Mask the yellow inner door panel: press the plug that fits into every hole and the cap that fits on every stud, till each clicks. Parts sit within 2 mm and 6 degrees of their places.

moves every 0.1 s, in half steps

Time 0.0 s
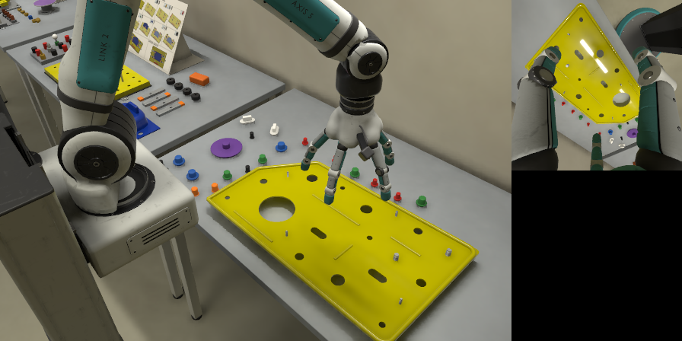C539 R540646427500600500438500579158t500410647i585472647m553573647r447573647l415472647e459523412

R498498499
R492502511t500504500i496501500m498497500r502497500l504501500
R481510529500502500500t500507500i493502500m496494500r504494500l507502500
R470518545500504500500t500510500i491503500m494492500r506492500l509503500
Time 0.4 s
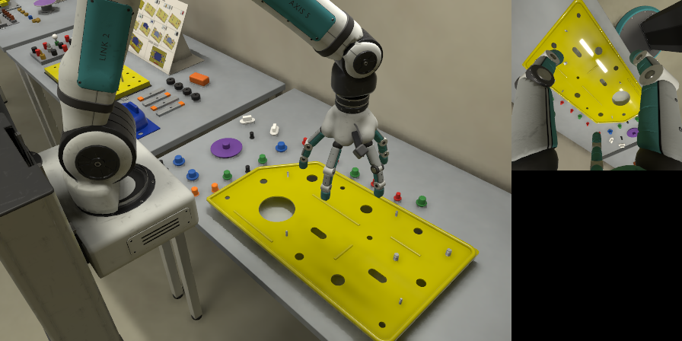C539 R537648432500600500439500579152t500416647i580474647m549568647r451568647l420474647e459523413

R463522557500506500500t500510500i491503500m494492500r506492500l509503500
R460524565500506500500t500508500i490503500m494492500r506492500l510503500
R458524566500508500500t500506500i490503500m494492500r506492500l510503500
R460524565503508500500t500505500i490504500m494491500r506491500l510504500
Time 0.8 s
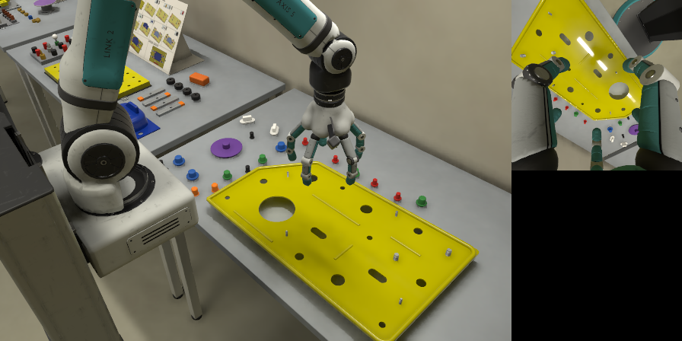C539 R529653446500600499444501583128t500427647i567478647m542558647r458558647l433478647e458523417

R460524565503508500500t500506500i490504500m494491500r506491500l510504500
R460524565502508501500t500507500i490504500m494491500r506491500l510504500
R461522566500508500500t500508500i489503500m493491500r507491500l510503500
R460524565500508500500t500508500i489503500m493491500r507491500l511503500
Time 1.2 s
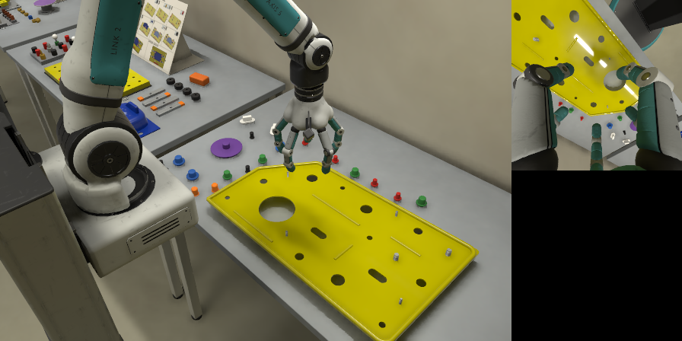C539 R522658459500600499448501585107t500434647i557482647m535548647r465548647l443482647e458524423

R460524565503508500500t500508500i489503500m493491500r507491500l511503500
R460524565503510500500t500508500i489504500m493491500r507491500l511504500
R458524564502510501500t500508500i489504500m493491500r507491500l511504500
R460522565502510501500t500509500i489504500m493491500r507491500l511504500
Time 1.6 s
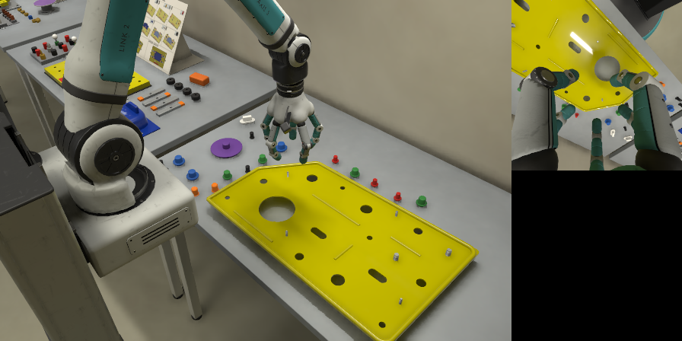C539 R512665476500600499455501589079t500446647i542487647m526536647r474536647l458486647e459527430

R461524563502510501500t500510500i489504500m493490500r507490500l511503500
R461524563502510501500t500511500i489503500m493490500r507490500l511503500
R460524565501510498500t500511499i489503499m493490499r507490499l511504499
R460522565501510498500t500511499i494502499m496495499r504495499l506502499
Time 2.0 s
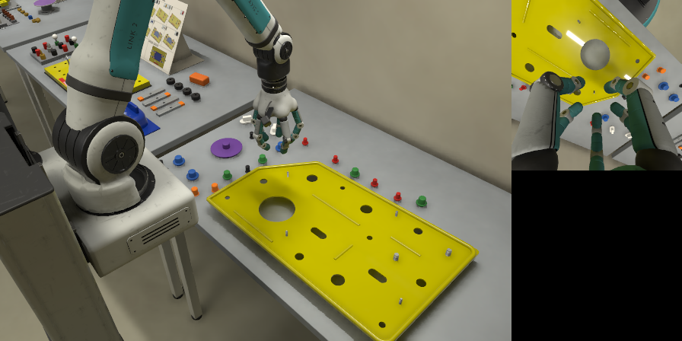C539 R503670491501600499462501593051t500459647i529490647m518525647r482525647l471491647e459530439

R461522563502510501500t500511500i494502500m497495500r503495500l506502500
R462524564502510501500t500511500m498497500r502497500l504501500
R461524563502510501500t500503500i498501500m499498500r501498500l502500500
R461524563502510501500t500509497i486505494m491488494r509488494l515505494
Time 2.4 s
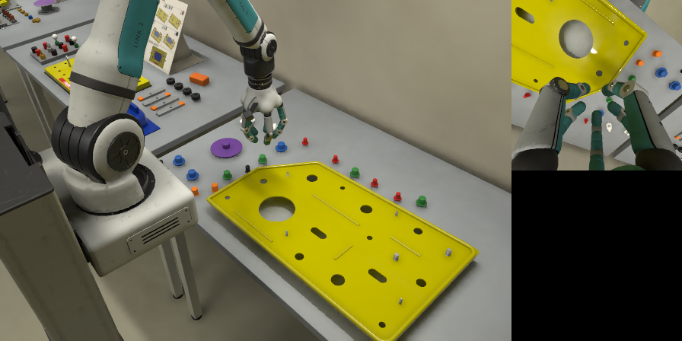C539 R495676506500600499470501595039t500470646i525492647m515521647r485521647l475492646e459535449

R461524563503510500500t500502500i499500500m500499500r500499500l501500500
R460524565503510500500i499500500m500499500r500499500l501500500
R460522565502510501500t500507497i492502496m495493496r505493496l508503496
R461524563500510500500t500502500i504499501m502503501r498503501l496499501
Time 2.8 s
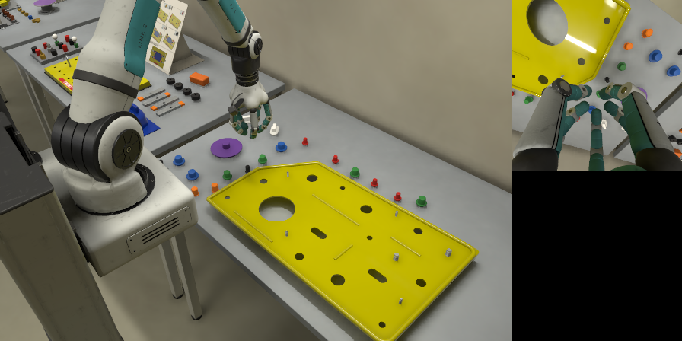C539 R486681520500600499477501597023t500476644i517494644m511514643r489514643l483494643e457541459

R462524564500510500500t500500501
R461524563502508501500
R461524563503508500500
R461526563503510500500
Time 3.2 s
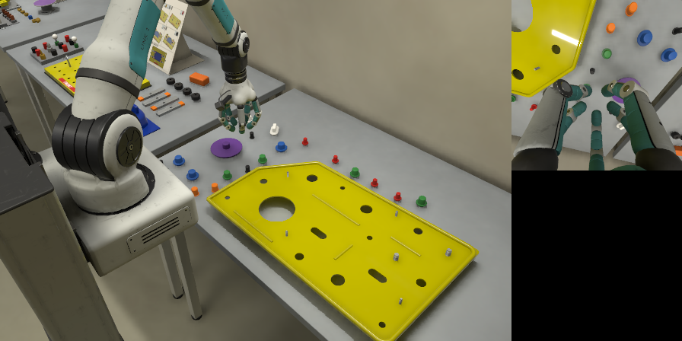C539 R477687535500600500484501599035t500474646i525492646m515520646r485520646l475492646e454549469

R461526563502508501500
R462528561500508500500
R463532560501508498500
R464538558503508500500
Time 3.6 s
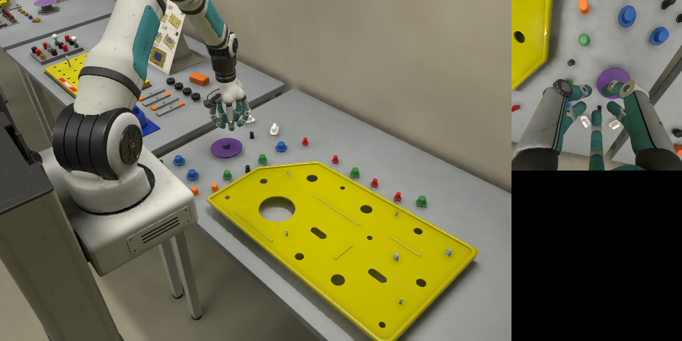C539 R469695549501600499490501600035t500474647i525492646m515520646r485520646l475492646e450559478

R466542557502506501500
R472546549502506501500
R475552537502506501500
R485546521
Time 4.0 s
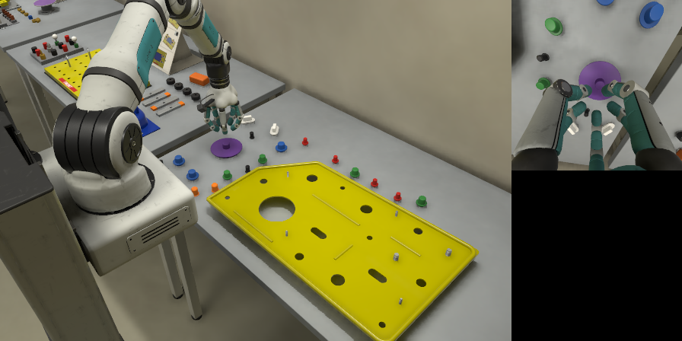C539 R463706559500600499495501600035t500474647i525492646m515520646r485520646l475492646e448572486

R494532508503502500500
R500516500
hold
hold
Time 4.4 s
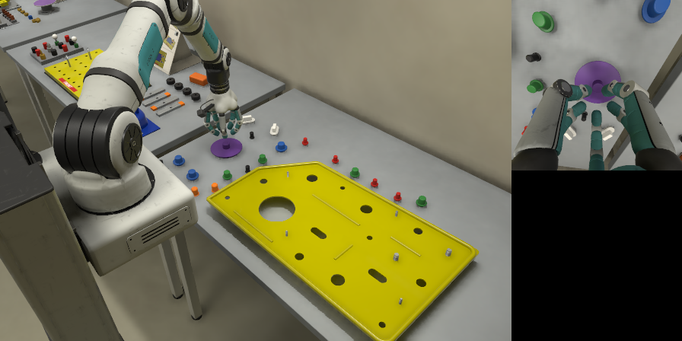C539 R463709560500600500495500600035t500474647i525492646m515520646r485520646l475492646e447576487

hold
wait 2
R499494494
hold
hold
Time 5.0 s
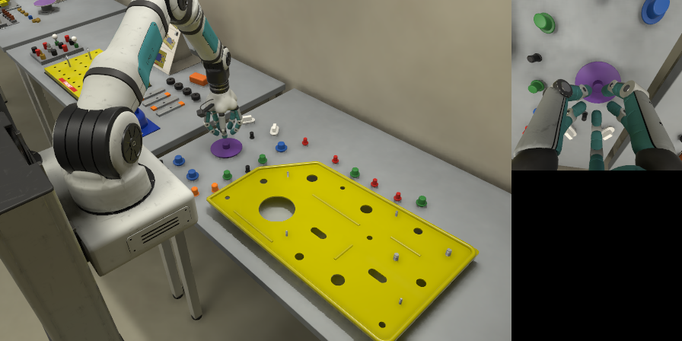C539 R463709560500600500495500600035t500474647i525492646m515520646r485520646l475492646e447575487

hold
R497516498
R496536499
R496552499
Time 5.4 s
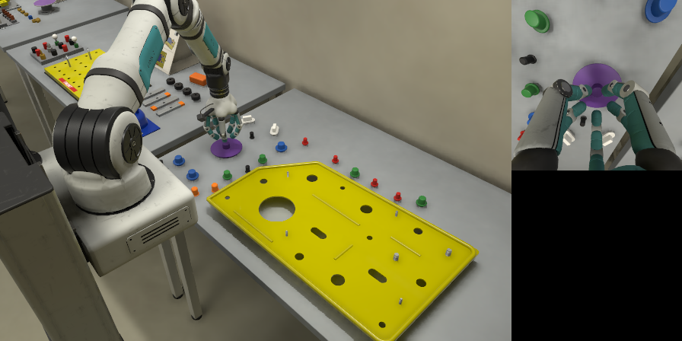C539 R463714560500600500495500600035t500474647i525492646m515520646r485520646l475492646e447578488

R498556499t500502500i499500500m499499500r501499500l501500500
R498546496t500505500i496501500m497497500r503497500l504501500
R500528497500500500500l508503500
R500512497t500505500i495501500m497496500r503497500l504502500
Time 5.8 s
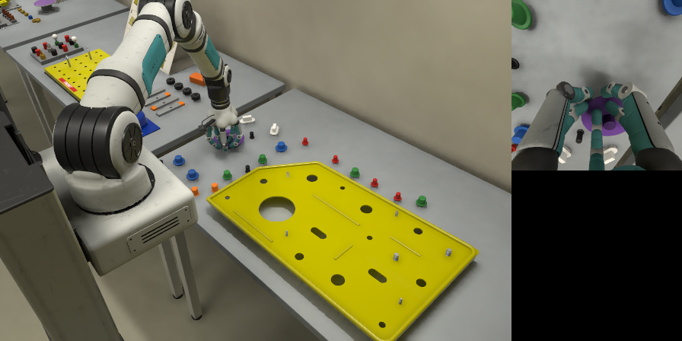C539 R462723560500600499495500600028t500479647i522493647m513518646r487518646l480493647e448586491

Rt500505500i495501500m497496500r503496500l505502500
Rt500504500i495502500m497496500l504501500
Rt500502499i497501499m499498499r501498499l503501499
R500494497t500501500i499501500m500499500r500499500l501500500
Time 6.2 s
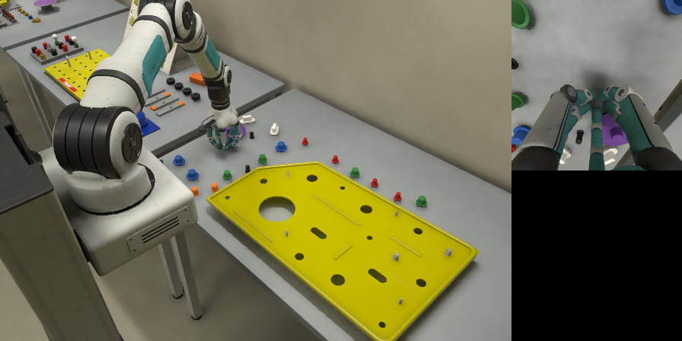C539 R462723560500600500495500600019t500483646i517494646m510514646r490515646l484495646e448587491

R500478497t500503499i496501498m498497498r502497498l504501498
R501458496t500508496i489504494m493490494r507490494l511504494
R503430492500504500500t500500501i500500501m500500501r500500501l500500501
R506412482500506500500t500500501i500500501m500500501r500500501l500500501
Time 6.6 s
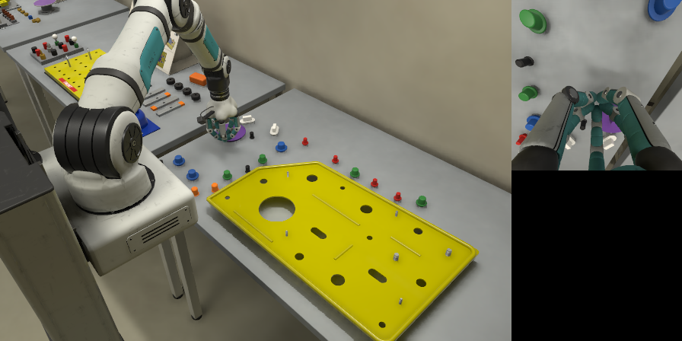C539 R463713559500600500497500600011t500486646i513496645m508511645r492511645l488496645e447580489

R517416460500508500500t500496502i504499503m503504503r498503503l495498503
R529436434500512500500l497499501
R539460417500514500500m501502501
R543480408500516500500
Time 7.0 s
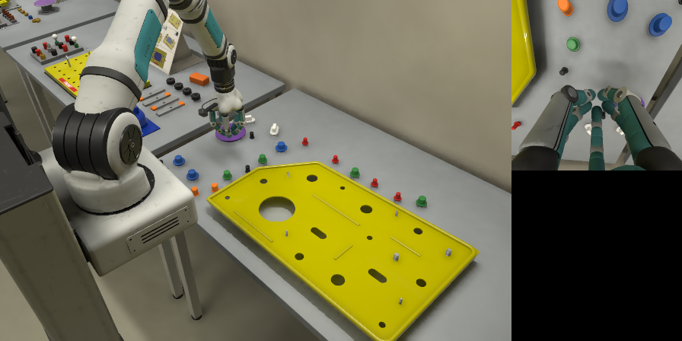C539 R470701545500600501506499600017t500483647i515495647m510513646r490513647l484495646e450563480

R546494404497516500500
R545498406497518500500
R543500405500518500500
R544498403500518500500
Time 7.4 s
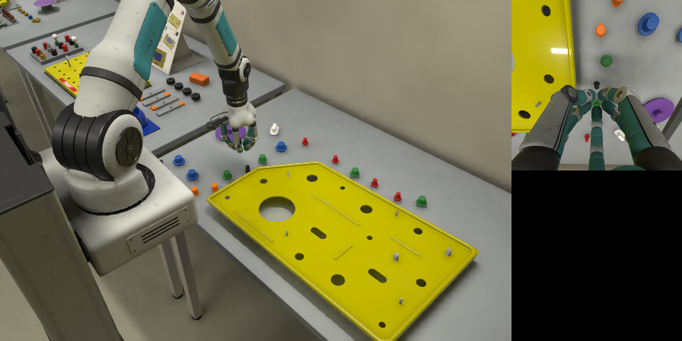C539 R479701524500600501519500598017t500483647i515495647m510513647r490513647l484495646e456554472

R544498403498518499500
R545498406498518499500
R543500405500516500500
R544500403500516500500
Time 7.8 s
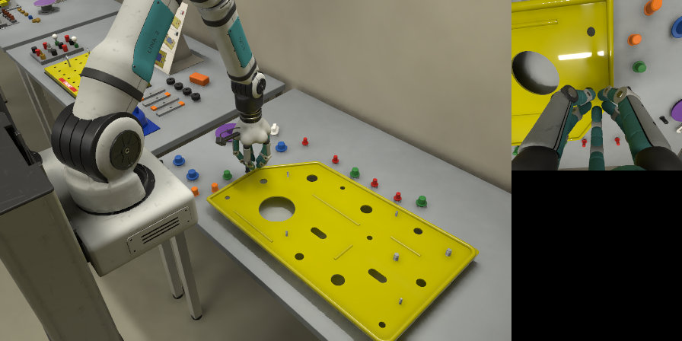C539 R489701504500600500532500595017t500483647i515495647m510513647r490513647l484495646e463549464

R544498403498516499500
R543498405498514499500
R542498409500514500500
R539500417500512500500
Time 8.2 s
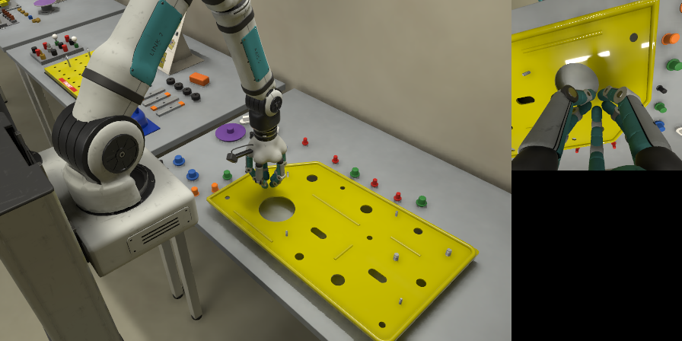C539 R499701484500600501542500591017t500483647i515495647m510513647r490513647l484495646e471545454

R532500434498508499500
R520498453498504499500
R509498477498502499500
R502498491
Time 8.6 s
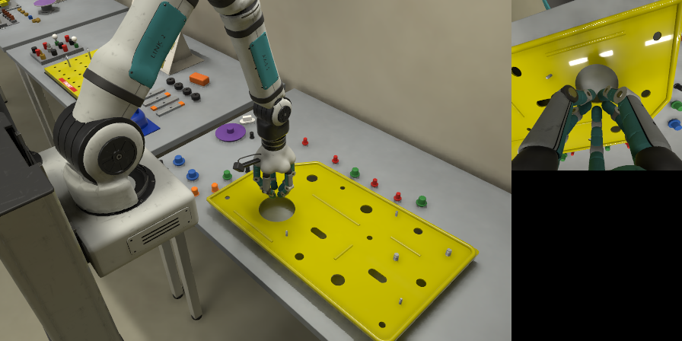C539 R502701476500600500545500589017t500483647i515495647m510513647r490513647l484495646e475544449

hold
hold
R492500521t500497500i504499500m502503500r498503500l497499500
R482502549t500493500i507498500m504506500r496506500l493498500
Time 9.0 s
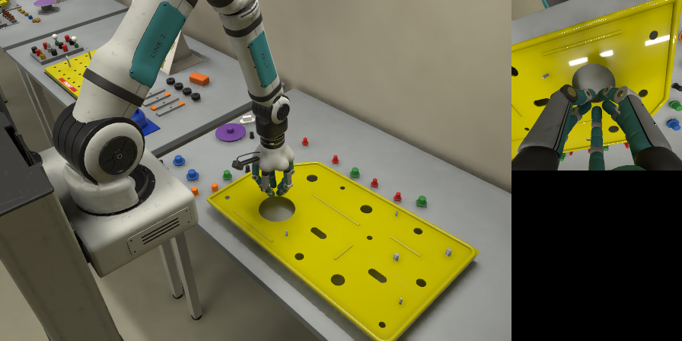C539 R501701479500600500545500589020t500482647i517495647m510515646r490514647l483494646e474544451

R474506573t500491500i509497500m505507500r495507500l492497500
R467506588t500494500
R464506595
R464504595
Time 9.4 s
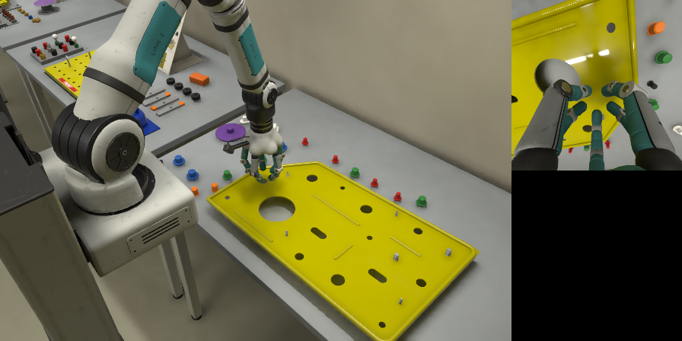C539 R494703499501600499545501589034t500474647i525492647m515521646r485520647l476492646e469548460

R465504594r499501500l499500500
R465504594
R465506594
R465506594
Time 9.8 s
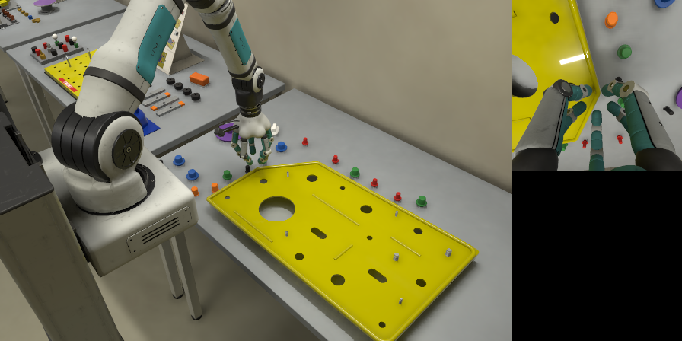C539 R487705520500600499545501589035t500474647i525492647m515521647r485521647l475492646e463555470

R465504594
R465504594
R465504594
R465506594
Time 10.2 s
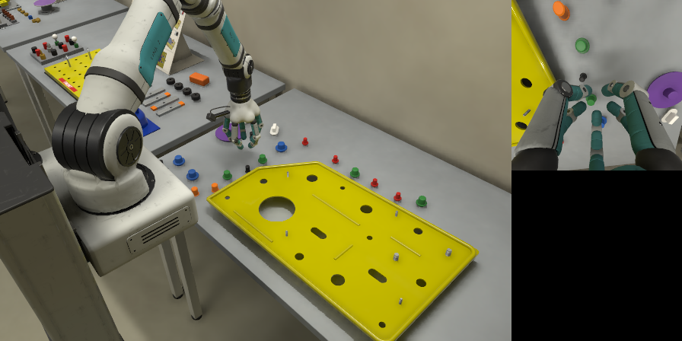C539 R480706539500600499545501589035t500474647i525492647m515521647r485521647l475492646e457564479

R464506595
R464504595
R465504594
R467504592
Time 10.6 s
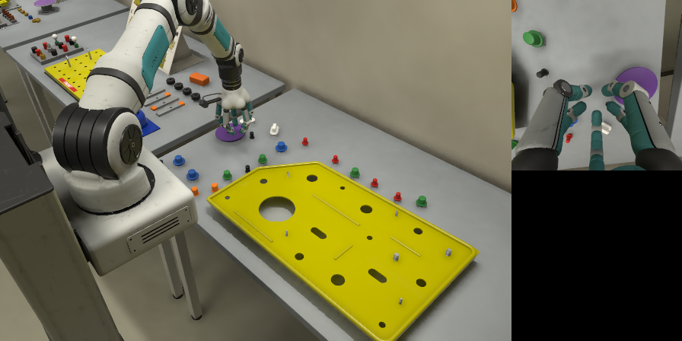C539 R472708563500600499545501589035t500474647i525492647m515521647r485521647l475492646e452577487

R468504591
R470504585
R476504567
R481502546
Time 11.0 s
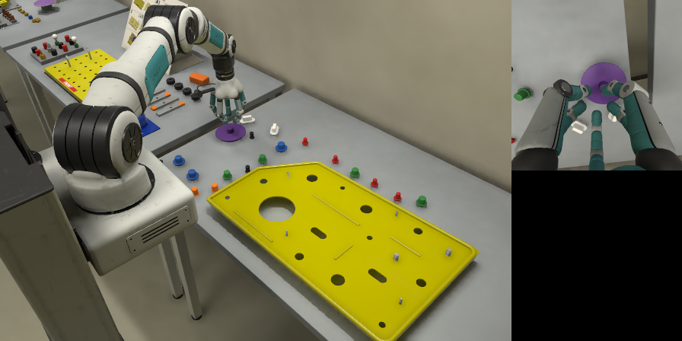C539 R466709579500600499545501589035t500474647i525492647m515521647r485521647l475492646e448596492

R491498523
hold
hold
hold
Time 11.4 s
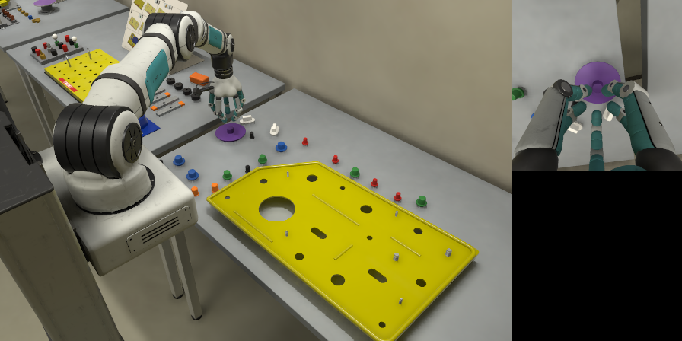C539 R465709582500600499545501589035t500474647i525492647m515521647r485521647l475492646e447600493

R500514497
R500534497
R499552494
R500556497t500502500i498501500m499499500r501498500l501500500
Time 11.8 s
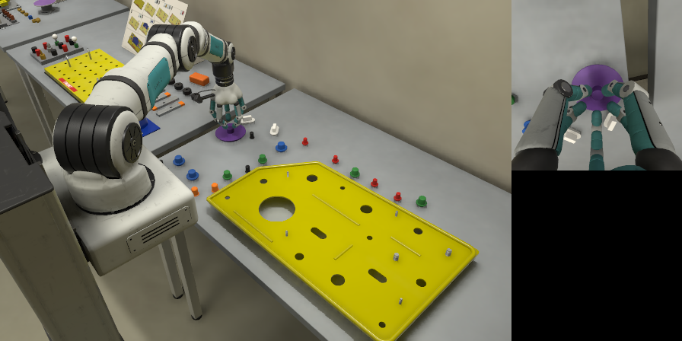C539 R465718582500600499545501589035t500474647i525492647m515521647r485521647l475492646e447607493

R500546497t500505500i495502500m497496500r503496500l504501500
R499528494t500505500r503496500
R499510494503500500500t500505500i494502500m497496500r503496500l504502500
Rt500505500i494501500m497496500r503496500l504502500
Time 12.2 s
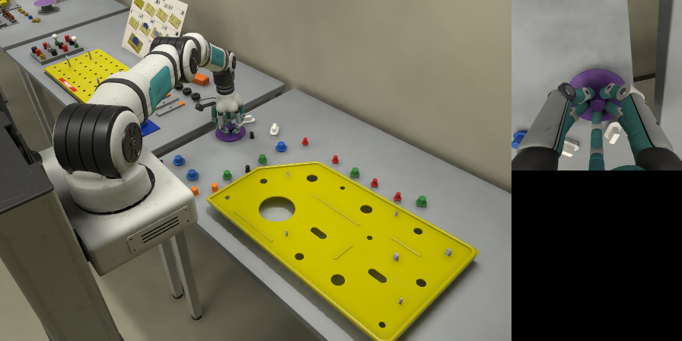C539 R465723582500600500545500589025t500480647i519494647m512517647r488517647l479493647e447614493

Ri496501500m497496500r503496500l505502500
Rt500501499i497501498m499498498r502498498l502500499
R501496496t500506496i489504494m494491494r507491494l509503495
R500478497t500512493i483506489m490486489r511485489l515505490
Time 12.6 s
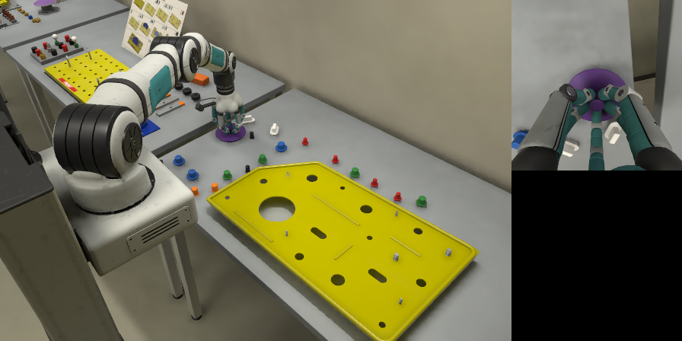C539 R465723582500600500545500589021t500482646i517494647m511515646r489515646l482494646e447613493

R501452496t500514492i480507487m488483488r513483487l518506488
R501422488t500515492i479507486m487483487r514482486l519506488
R504406478m487483487
R515416456i479508486
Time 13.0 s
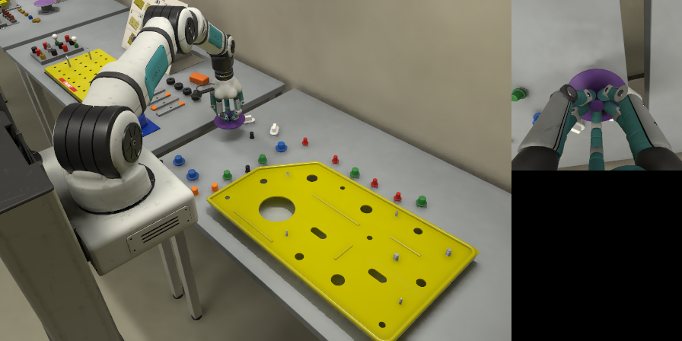C539 R466709581500600501545499589018t500484645i516494646m510514645r489514646l484495645e447596492

R524440431t500514491
R530464413
R532480402
R536494395
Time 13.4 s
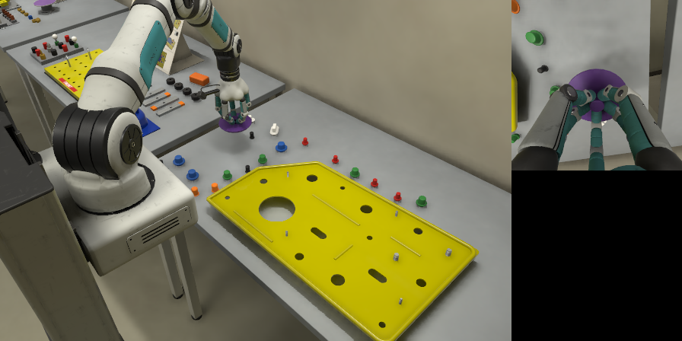C539 R472701563500600501545499589018t500484645i516495646m510514645r489514646l484495645e451574486

R537496393
R537498393
R536498395
R536498395
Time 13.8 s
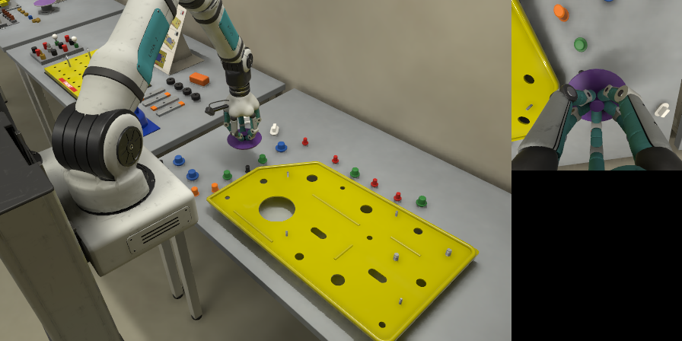C539 R481701538500600501545499589018t500484645i516495646m510514645r489514646l484495645e456561477

R536498395
R536498395
R536498395
R536498395
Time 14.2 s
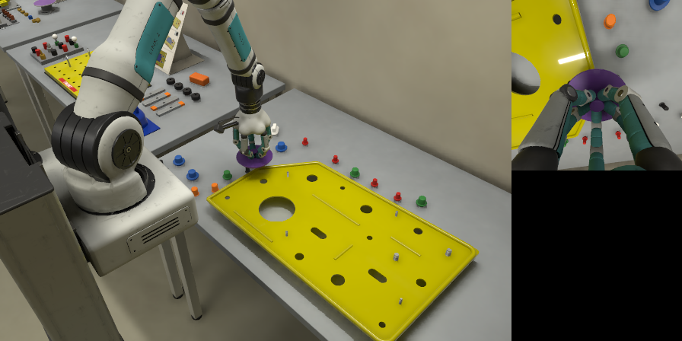C539 R489701515500600501545499589018t500484645i516495646m510514645r489514646l484495645e462552468

R536498395
R537498396
R538500394
R536500397
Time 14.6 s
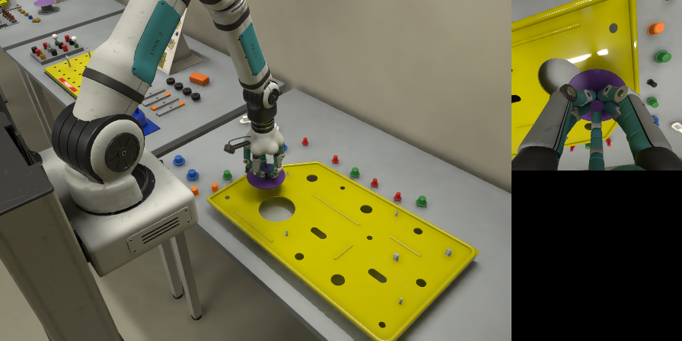C539 R496701495500600501545499589018t500484645i516495646m510514645r489514646l484495645e469547458

R534498401
R526498417t500514492m486483487r515482485
R521498438
R512498464
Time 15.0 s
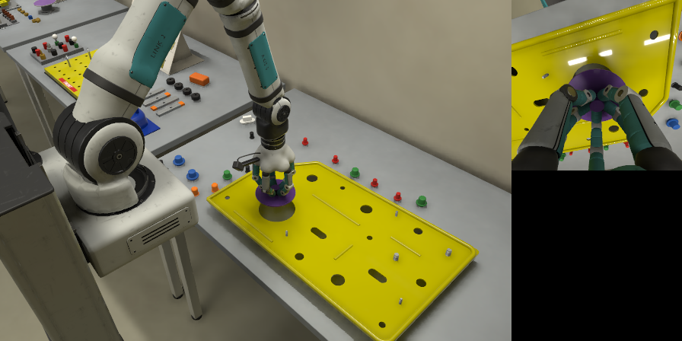C539 R502701477500600501545499589018t500484645i516495646m510514645r489514646l484495645e474544450

hold
hold
hold
hold
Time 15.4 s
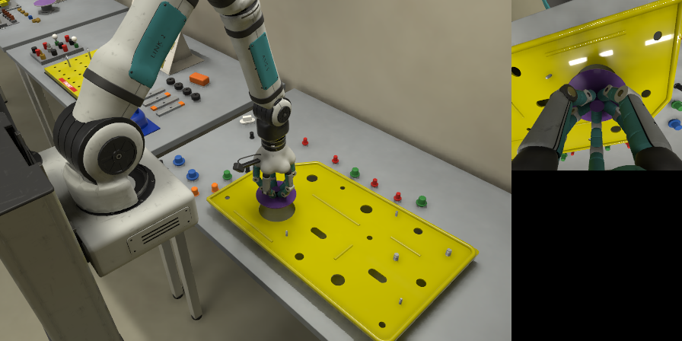C539 R502701476500600500545500589018t500484645i516495646m510514645r489514646l484495645e475544449

R500520497
R500540497
R500544497
R501536498
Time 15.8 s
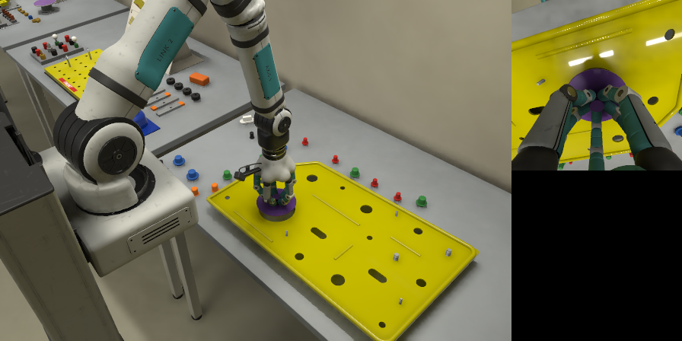C539 R502709476500600500545500589018t500484645i516495646m510514645r489514646l484495645e478549453

R500528497
R498520496
R500516497
R501516498i480509486l518506489
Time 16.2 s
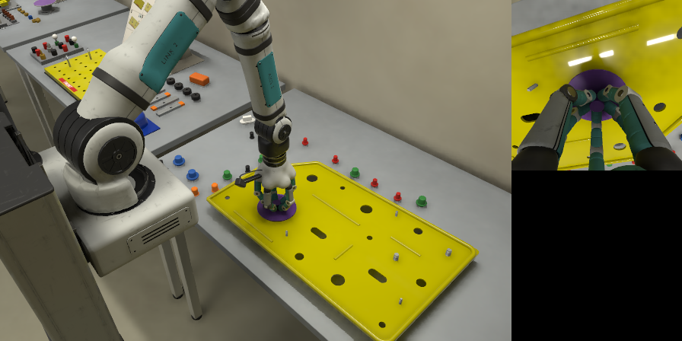C539 R503714476500600500545500589018t500484645i515495645m510515646r489515646l484495645e481553455

R500520497
R500522497
R498522496i479507487m487482487r514482487l519506488
hold
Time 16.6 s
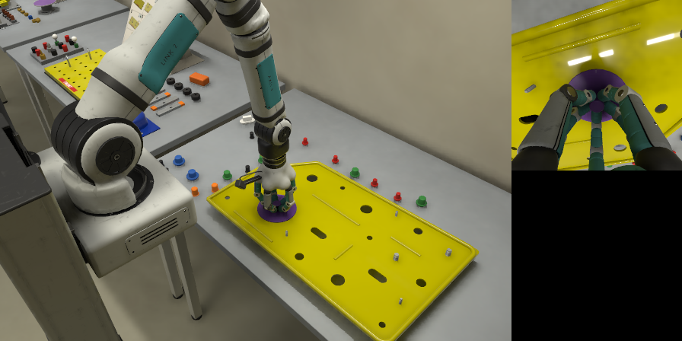C539 R503715476501600501545499589018t500484645i515495645m510514645r489514645l484495645e482555456

hold
R498512496t500507496i489504494m493490494r507490494l510503494
R498502496t500501500i499500500m499500500r501500500l501500500
R498498496t500499500i501500500m500501500r500501500l499500500
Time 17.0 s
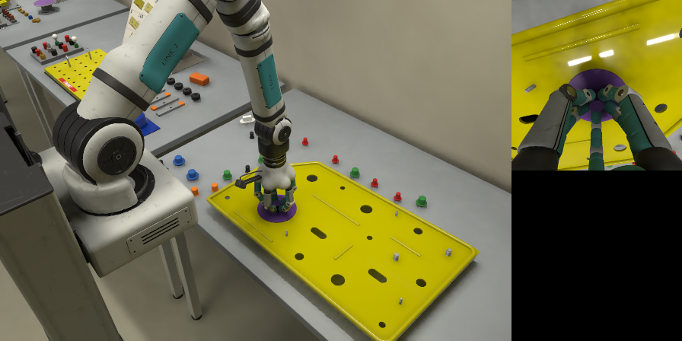C539 R503714476500600500545500589021t500483646i516494646m511515646r488515646l482494645e481554455

R498494496i500501500l501500500
R498478496i500500499l500500499
R494460501t500500499m500500499r500500499
R471450519t500496499i503499499m502503499r498502499l496499499
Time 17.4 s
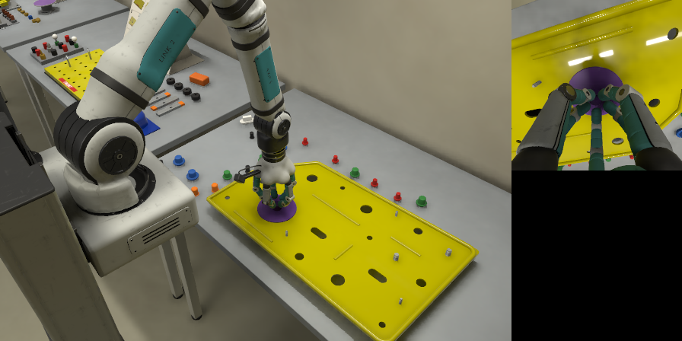C539 R502709477501600500545499589022t500482645i517494645m511516645r488516645l482494645e479551454

R444454538500498500500t500494501i507498501m504504500r497504500l495498501
R425472554500496500500t500494501m504504501r497504501l495498501
R416490560499494502500t500496501i505499501r498503501l496499501
R415500561499494502500t500497501i503499501m501502501l497499501
